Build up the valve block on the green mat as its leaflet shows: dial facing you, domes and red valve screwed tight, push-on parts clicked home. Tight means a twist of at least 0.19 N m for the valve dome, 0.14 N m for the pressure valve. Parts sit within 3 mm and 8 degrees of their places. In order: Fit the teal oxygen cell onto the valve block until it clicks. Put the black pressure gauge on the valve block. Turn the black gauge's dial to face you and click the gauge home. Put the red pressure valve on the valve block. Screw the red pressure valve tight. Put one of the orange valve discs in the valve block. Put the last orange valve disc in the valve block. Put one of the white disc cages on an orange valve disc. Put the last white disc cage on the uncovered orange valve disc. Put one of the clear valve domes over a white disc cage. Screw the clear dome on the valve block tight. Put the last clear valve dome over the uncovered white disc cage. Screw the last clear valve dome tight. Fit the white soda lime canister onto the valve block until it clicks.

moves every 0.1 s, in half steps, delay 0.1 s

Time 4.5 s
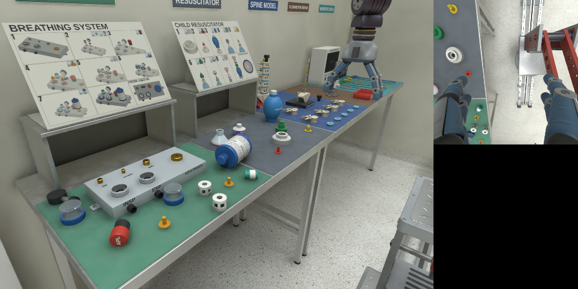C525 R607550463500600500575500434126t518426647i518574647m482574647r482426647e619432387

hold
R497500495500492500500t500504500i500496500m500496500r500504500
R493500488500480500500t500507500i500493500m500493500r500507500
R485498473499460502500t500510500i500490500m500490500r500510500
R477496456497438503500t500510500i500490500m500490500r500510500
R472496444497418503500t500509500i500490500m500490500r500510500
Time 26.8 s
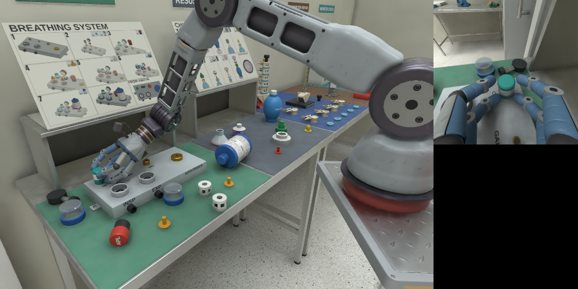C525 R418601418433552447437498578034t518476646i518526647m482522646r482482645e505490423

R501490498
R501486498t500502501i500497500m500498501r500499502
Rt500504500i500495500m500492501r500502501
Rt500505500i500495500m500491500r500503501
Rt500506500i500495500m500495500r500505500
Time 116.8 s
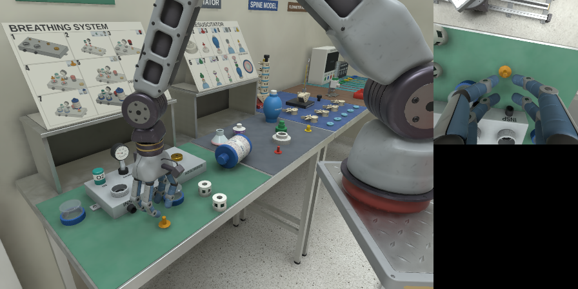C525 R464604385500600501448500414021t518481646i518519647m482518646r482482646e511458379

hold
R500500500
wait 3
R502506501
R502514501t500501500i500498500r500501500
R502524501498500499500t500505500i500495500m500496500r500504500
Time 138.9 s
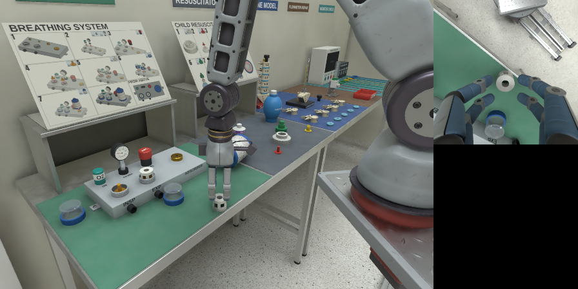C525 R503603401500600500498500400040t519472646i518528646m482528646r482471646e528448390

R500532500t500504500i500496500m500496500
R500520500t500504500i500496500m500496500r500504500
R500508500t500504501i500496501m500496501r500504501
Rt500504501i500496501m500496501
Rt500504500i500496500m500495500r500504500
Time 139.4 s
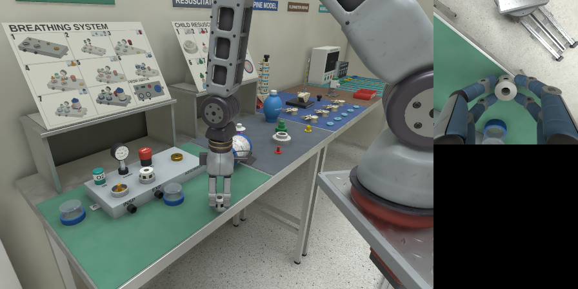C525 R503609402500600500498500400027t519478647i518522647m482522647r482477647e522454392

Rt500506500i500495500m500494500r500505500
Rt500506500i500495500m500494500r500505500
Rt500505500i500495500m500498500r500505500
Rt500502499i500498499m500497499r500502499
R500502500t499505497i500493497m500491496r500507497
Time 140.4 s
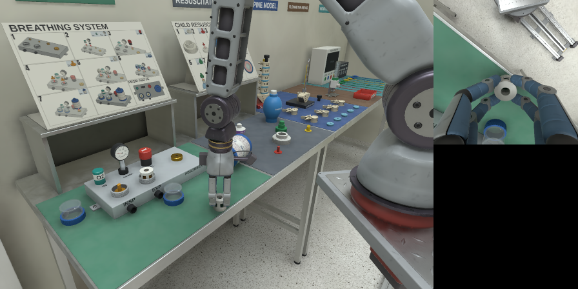C525 R503609402500600500498500400015t519485646i518516646m482516646r482483646e522454392

R496488499
R490478499
R473464501
R451452503
R431448503
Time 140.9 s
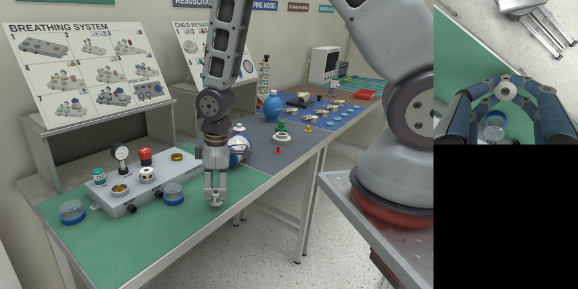C525 R499603402500600500498500400015t519485646i518516646m482516646r482483646e525451390

R412450504
R403454504
R401454503
R399462505
R397472504500502500500
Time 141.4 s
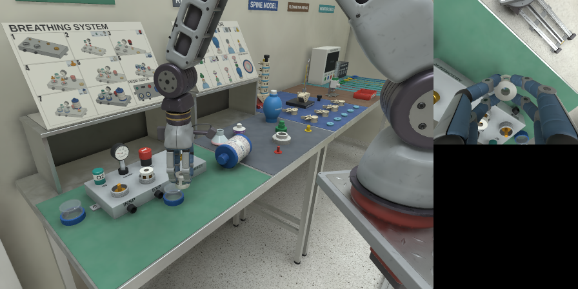C525 R476591403500600501498501400015t519485646i518516646m482516646r482483646e525448385

R395486503
R393494503500500500500
R395502505
R398506506
R412512504
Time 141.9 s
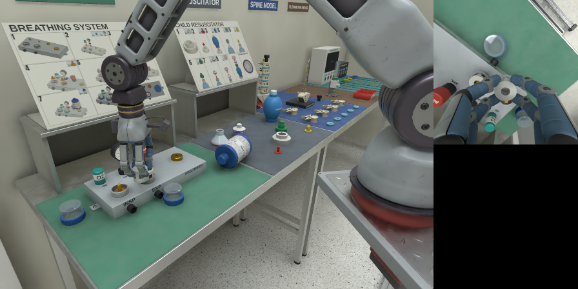C525 R448588404501600500498500400015t519485646i518516646m482516646r482483646e515458384

R433516502
R460518501
R481514501
R494508500
hold
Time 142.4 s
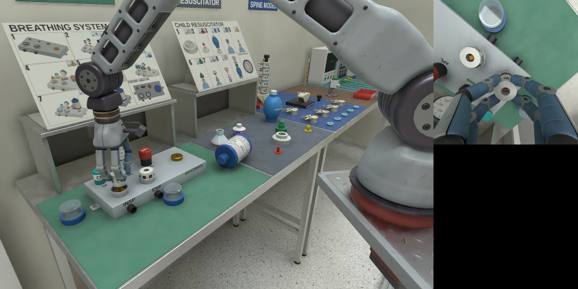C525 R435592404500600500498500400015t519485646i518516646m482516646r482483646e506469384

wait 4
Rt499509497i501488495m501487496
hold
hold
R500502500
R498508499
R498512499
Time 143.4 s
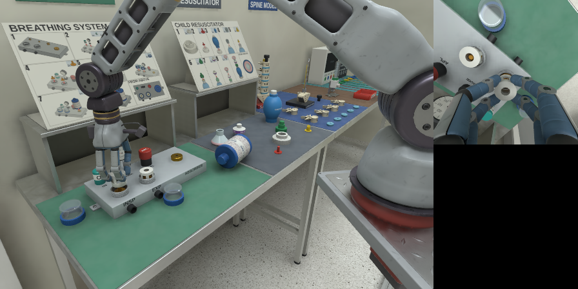C525 R435592404500600501498501400015t519485646i518516646m482516647r482483646e505469384

R498512499498500501500
R500510500
R500512500
R500512500
R500512500
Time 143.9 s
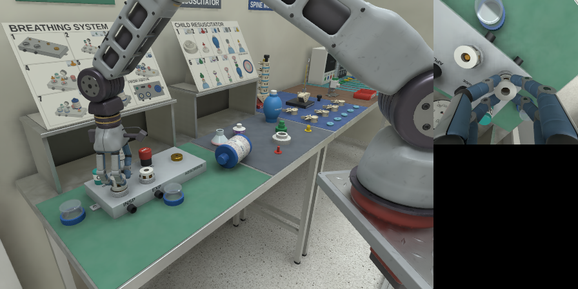C525 R435595404500600499498499400015t519485646i518516646m482516647r482483646e505470385

R500512500
R500512500
R500512500
R500512500
R500512500
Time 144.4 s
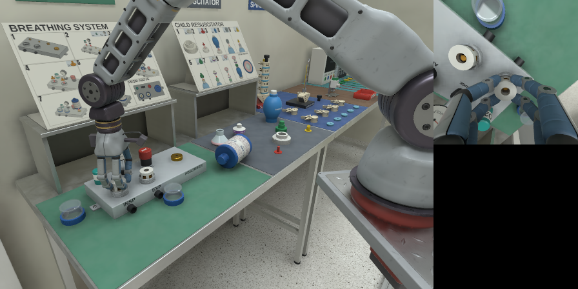C525 R435599404500600499498499400015t519485646i518516646m482516647r482483646e503473385

hold
hold
R500500500
hold
hold
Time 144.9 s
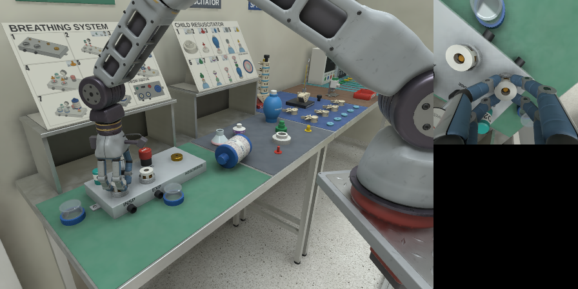C525 R435599404500600500498500400015t519485646i518516646m482516647r482483646e503473385

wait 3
R500502500500498500500t500505498i500494498m500493498r500506498
R500502500500496500500t500500499i500499500m500499500r500501500
Rt500499500i500501500m500501500r500499500
hold
Rt500499501i500501500m500501500r500499500
Rt500499500r500499500
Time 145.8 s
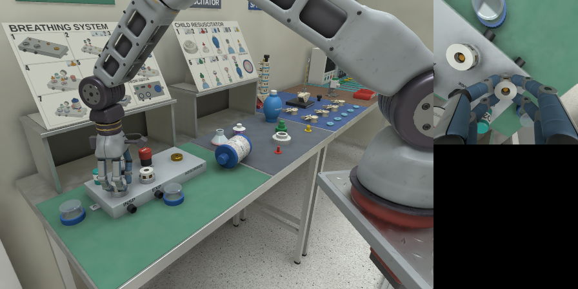C525 R435599404500600500499500400019t519483647i518518646m482518647r482481646e503473385

Rt500495500i500505500m500505500r500495500
Rt499490499i500510500m500510499r500489500
R500498500t499490500i500511500m500511499r500488500
R500486500500502500500t499495500i500506500m500506500r500494500
R497474497500500500500t500499500i500501500m500502500r500499500
R486466492500488500500t500497500i500503500m500503500r500498500
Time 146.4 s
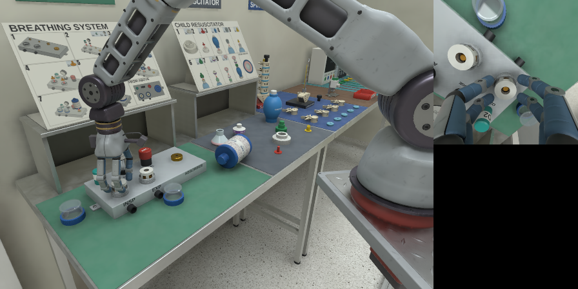C525 R435598404500600499499499400039t518473646i518528646m482528646r482470646e503472385

R469464483500472500500t500493500i500506500m500506500r500494500
R446472470502452501500t500493500i500507500m500507500
R430486461502434501500t500495500
R421508457501426498500
R419520456501426498500
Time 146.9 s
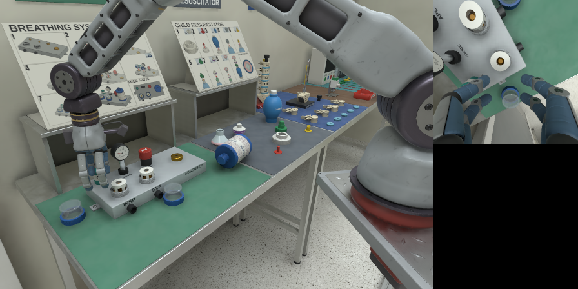C525 R421592396500600500544500410053t518465646i518534646m482535646r482465646e499478380

R430534461500436500500
R448536471499450502500
R468530482499468502500
R484522491502484501500
R494510498
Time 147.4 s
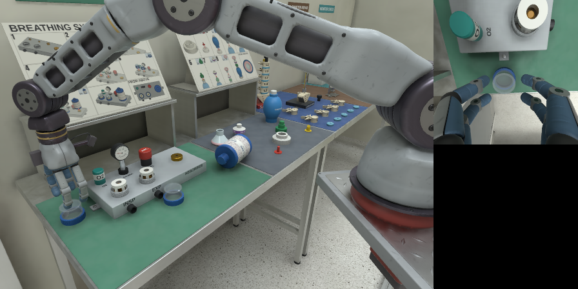C525 R409599390500600500575500433053t518465646i518535646m482535646r482465646e492491376

hold
hold
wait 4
R500508500
R498518501498500501500t500502500i500499500m500499500r500501500
R498530501t500505500i500495500m500495500r500504500
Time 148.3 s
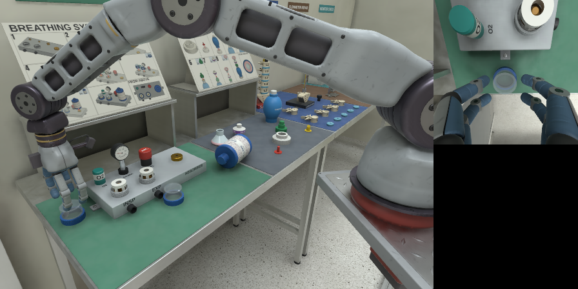C525 R408601390500600501575500434053t518465646i518535646m482535646r482465646e491494376

R498534501498498499500
R498530499t500505500i500495500m500495500r500505500
R500522500500500500500t500505500i500495500m500495500r500504500
R500510500t500505500i500495500m500495500r500504500
Rt500505500i500495500m500495500r500504500
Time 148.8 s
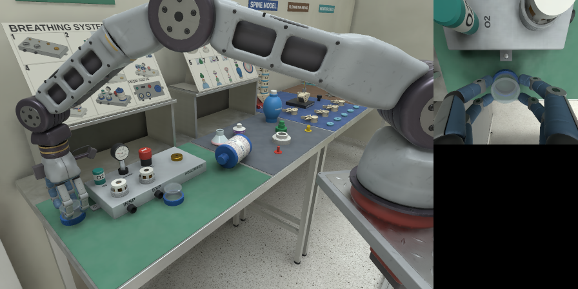C525 R408608390500600499576499434041t518472647i518529646m482529646r482470646e489498377

Rt500505500i500495500m500495500r500504500
Rt500499500i500495500m500501500r500504500
Rt500502499i500497499m500497499r500502499
Rt500507498i500491497m500490497r500508498
Rt500512496i500485495m500483495r500515496
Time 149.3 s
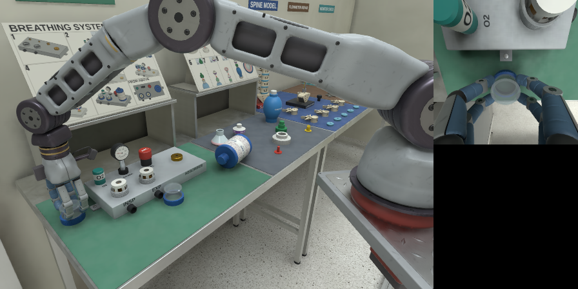C525 R408608390500600500575500434035t518474647i518525647m482527647r482473646e489498377

Rt500513496i500484495m500483495r500517495
hold
Rt500511497
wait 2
R502488501
R505474504
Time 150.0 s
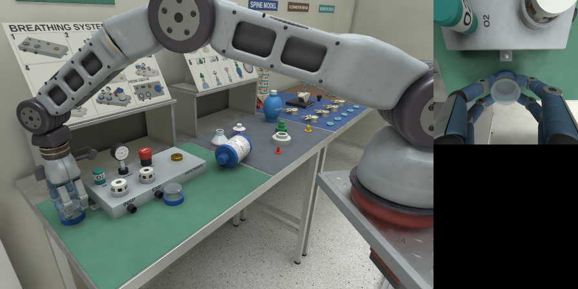C525 R408608390500600500575500434031t519477646i518524646m482525646r482474646e489498377

R512452508500498500500
R523436513500496500500
R536422519500492500500
R545422525501490498500
R556434530501490498500
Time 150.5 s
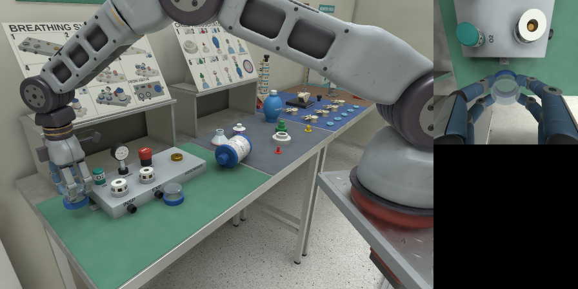C525 R414593393500600500578500437031t519477646i518524646m482525646r482474646e496481378

R565452535501488498500
R573476537502488501500
R571500537502488499500
R558518531501490498500
R540528522501492498500
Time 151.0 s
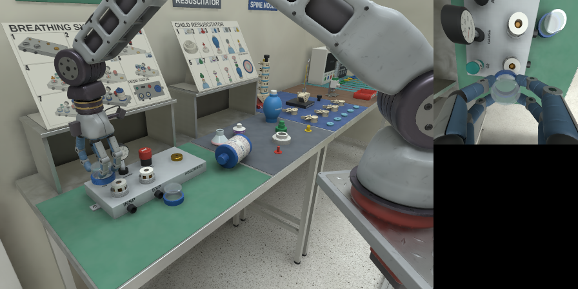C525 R429585401500600501583500445031t519477646i518524646m482525646r482474646e505468382

R521528512
R507522504500498500500
R500514500
hold
hold
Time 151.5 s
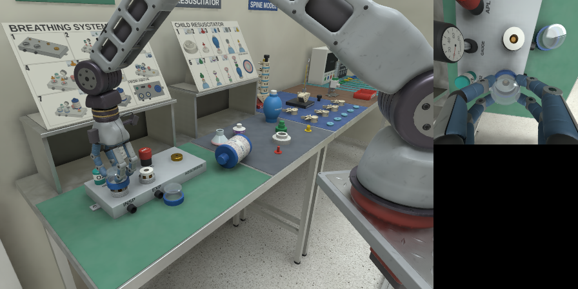C525 R435591404500600501586500448031t519477646i518524646m482525646r482474646e506468384

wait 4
R500502500
R499506502
R498510501
R498512499
R500512500501500498500
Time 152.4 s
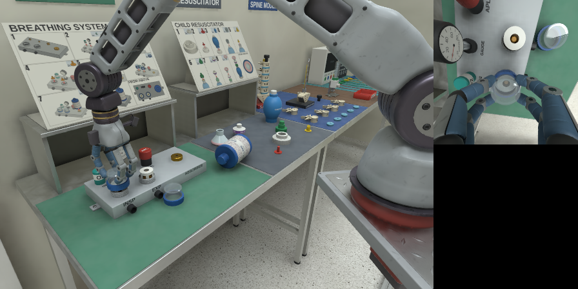C525 R435592404500600501586500448031t519477646i518524646m482525646r482474646e505469384

R500512500
R500512500
R500512500
R500512500
R500512500
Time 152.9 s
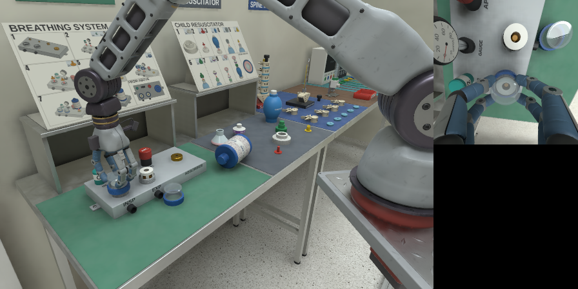C525 R435595404501600501586499448031t519477646i518524646m482525646r482474646e504471384

R500508500
R498504499
R498500499
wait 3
Rt499510497i501484495m501484496r501515496
hold
R498500499500520500500
R498502499499564502500i501484495m501484495r501515496
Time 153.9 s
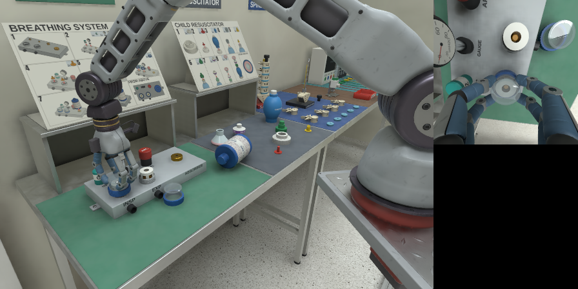C525 R435597405501600501585499447031t519477646i518524646m482525646r482475646e503472385

R498502499499600502500i501484495m501483495r501514496
R498502499502614501500
R498502499502616501500i501484495m501484495r501514496
R496502499502616501500i501484495m501484495r501514496
R496502499499616502500i501484495m501484496r501515496
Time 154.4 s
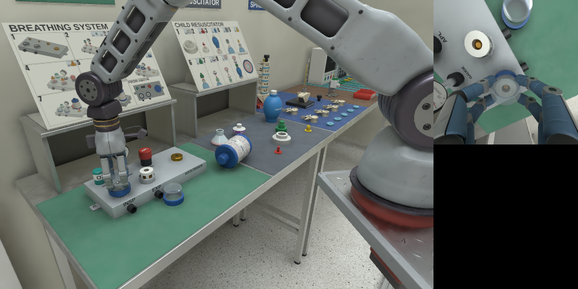C525 R435597404501600501512501401031t518477646i518524646m482525646r482475646e503472385

R498502499499616502500i501484495m501484496r501515496
R498502501502616501500i501484495m501484496r501515496
R498502501502616501500i501484495m501484496r501515496
R498502501502616501500i501484495m501484496r501515496
R498502501501616502500i501484495m501484495r501515495
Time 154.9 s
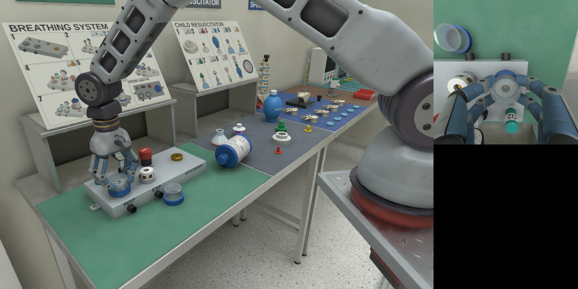C525 R435597404501600501428501431031t518476646i518524646m482525646r482475646e503472384

R498502501501616502500i501484495m501484495r501515495
R499502502500616500500i501484495m501485495r501515495
R499502502500616500500i501484495m501485495r501515495
R499502502502616501500i501484495m501484495r501515495
R499502502502616501500i501485495m501485495r501515495
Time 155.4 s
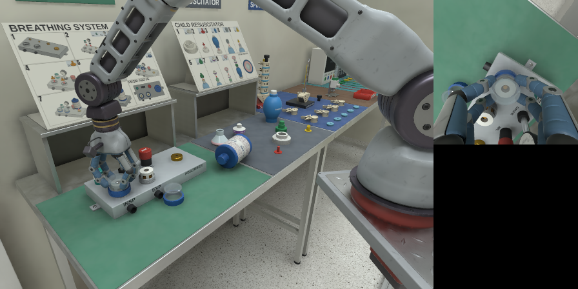C525 R435597404501600500404501527031t518476646i518524646m482525646r482475646e503472385

R499502502501616502500i501485495m501485495r501515495
R499502502501616502500i501485495m501485495r501515495
R502502501500614500500i501485496m501485496r501516496
R500502500500614500500i501485496m501485496r501515496
R500502500502614501500i501485496m501484496r501515496
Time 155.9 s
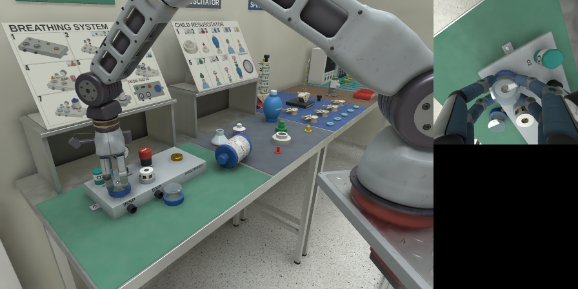C525 R434597404501600500475500597031t518476646i518524646m482525646r482475646e503472385

R500502500502616501500i501484495m501484495r501515495
R500502500502616501500i501484495m501484495r501515496
R500502500502614501500i501484495m501484495r501515496
R501502498502614501500i501484495m501484495r501515496
R501502498499614502500t500506499i501491498m501491498r501508498
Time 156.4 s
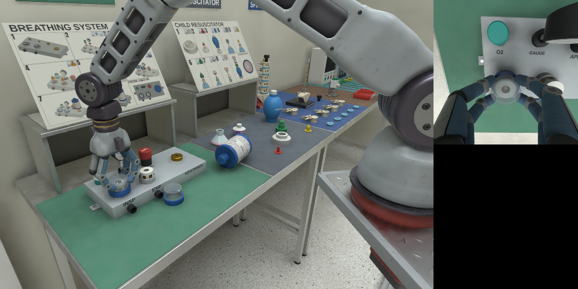C525 R435597405501600501570499571031t518477646i518524646m482525646r482475646e503473385

R501502498499614502500t500501500i500499500m500499500r500501500
R500502500500594500500t500499500i500501500m500501500r500499500
R498502499501552498500
R499502498500512500500t500499500r500499500
R501502498500490500500t500499500i500501500m500501500r500499500
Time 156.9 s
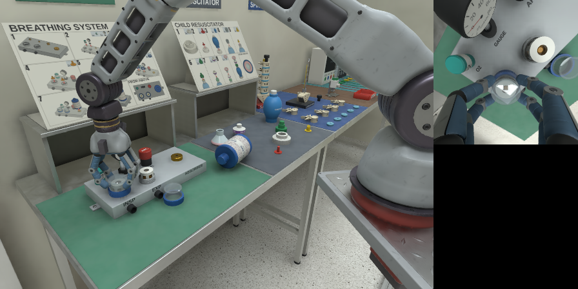C525 R435597405501600500600499495035t519475646i518526647m482527647r482473646e503473385

R501502498500466500500t500495500i500504500m500504500r500495500
R498502499500426500500t500491500i500508500m500507500r500493500
R500500500500396500500t500491500i500508500
R500498500500386500500t500496500i500504500m500503500r500497501
R500498500498386499500i500501500r500500501
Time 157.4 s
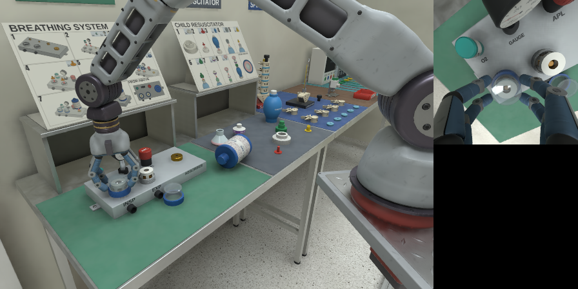C525 R435598404501600501587499550051t519466647i518533647m482533646r482467646e503472385

R500500500499386498500t500501500i500499500
R500502500500386500500t500501500
R500500500500384500500
R499498502498384499500
R500500500499384498500
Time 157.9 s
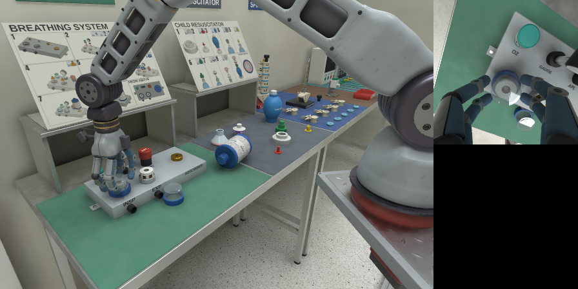C525 R435598404501600501511499599051t519466647i518533647m482533646r482467647e503472385

R500502500500386500500
R500500500500386500500
R500500500498384499500
R500500500499384498500
R500500500500386500500
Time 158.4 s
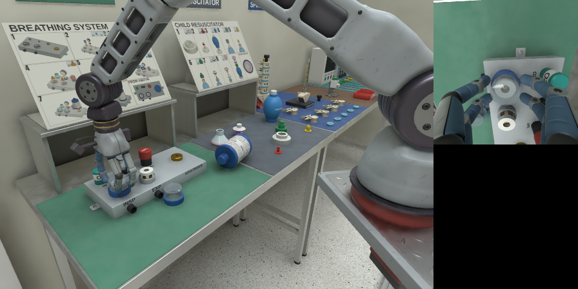C525 R435598404501600501420500560050t519467647i518533647m482533646r482467647e503472385

R500500500500386500500
R500500500498384499500
R500500500499384498500
R500500500501384498500
R500500500500386500500
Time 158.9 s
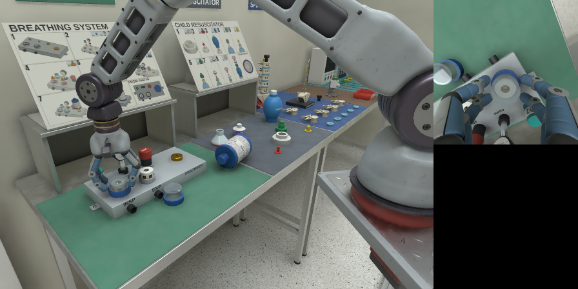C525 R435598404501600500412501452050t519467647i518533647m482533646r482467647e503473385

R500500500498386499500
R500500500498384499500
R500500500501384498500
R500500500500386500500
R498500499500386500500
